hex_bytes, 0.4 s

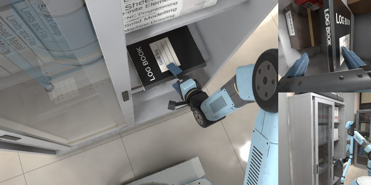R 130 1078 325, -43 55 72, -28 -84 47, 94. Camera 1057, 0 97 24, 100 0 0

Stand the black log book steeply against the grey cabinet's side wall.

80F7D67C57F87FA7F9000
